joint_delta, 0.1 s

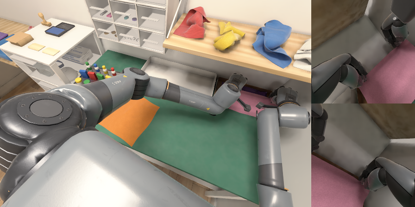R joints 18 13 -11 86 -13 -38 32, 721 -242 98, 50 -3 -86, 86 -6 51, 0, tips 16 50 120, 24 54 124, 6 56 125, -13 49 121. L joints 58 22 -80 75 -10 -55 96, 694 -75 97, 49 -7 -87, -86 12 -49, 0, tips 16 -46 121, 24 -56 125, 6 -55 123, -13 -51 121. Torso joints 588. Base. Camera 111 37 611, 48 29 -83, 52 -85 0

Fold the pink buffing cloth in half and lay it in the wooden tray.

R523500492456481516530500t506523486i498481491m500487494r500500500 L504494499466504534504500t506472484i498520491m500509496r500500500 B500500500
